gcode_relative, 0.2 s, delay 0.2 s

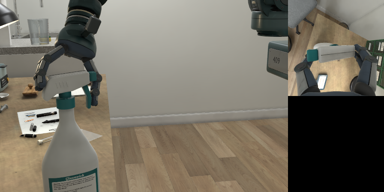R 635 114 237, 21 56 -80, 86 28 43, 88, tips 0 -55 122, 10 47 124, -10 46 124. Camera 570 740 387, -12 -96 -26, -99 12 -2

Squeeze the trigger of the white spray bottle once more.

G91 G1 X-0.6 Y0.4 Z0.3 A0.1 B0.4 C-0.1 S105.9
M100 (thumb) 0.0 2.7 0.2
M100 (index) 0.0 -1.5 0.1
M100 (middle) 0.0 -3.3 0.6
